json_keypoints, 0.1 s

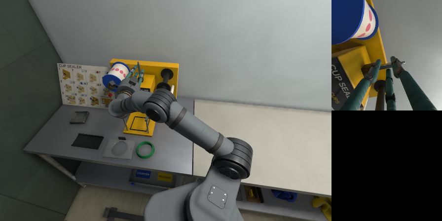R 759 112 343, 92 -39 0, 20 46 86, 34. Base. Head -15 47. Camera 17 148 801, 66 -17 -73, -26 -97 0
{"arm": {"points": [648.4, 159.2, 342.9, 753.5, 99.6, 319.8, 764.1, 124.5, 366.5]}, "base": [0.0, 0.0, 0.000], "head": [-0.260, 0.824]}

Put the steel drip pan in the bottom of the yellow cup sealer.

{"arm": {"points": [648.1, 159.3, 342.8, 753.2, 99.7, 319.9, 763.7, 124.7, 366.6]}, "base": [-0.1, -0.2, 0.000]}
